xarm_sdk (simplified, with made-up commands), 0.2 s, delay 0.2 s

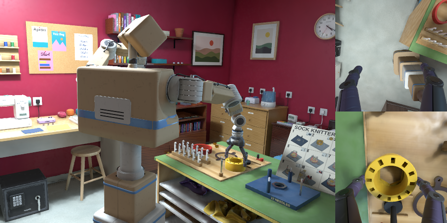R 504 -345 828, 0 0 -100, 34 94 0, 105, tips 0 -61 147, 0 60 147. L 454 281 1135, 0 0 -100, 0 -100 0, 126, tips 0 75 146, 0 -74 147. Base. Camera -954 -749 1380, 85 49 -19, 51 -86 2
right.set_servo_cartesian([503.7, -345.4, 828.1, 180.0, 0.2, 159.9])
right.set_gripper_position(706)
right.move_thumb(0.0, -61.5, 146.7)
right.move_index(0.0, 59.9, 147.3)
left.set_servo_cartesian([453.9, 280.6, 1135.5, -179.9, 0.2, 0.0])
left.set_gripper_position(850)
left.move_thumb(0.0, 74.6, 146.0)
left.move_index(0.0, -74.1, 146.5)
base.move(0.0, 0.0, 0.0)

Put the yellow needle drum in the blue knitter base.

right.set_servo_cartesian([497.0, -351.1, 851.9, 180.0, 0.2, 159.9])
right.set_gripper_position(605)
right.move_thumb(0.0, -29.6, 146.7)
right.move_index(0.0, 13.1, 143.2)
left.set_servo_cartesian([454.3, 280.6, 1135.4, -179.9, 0.1, 0.0])
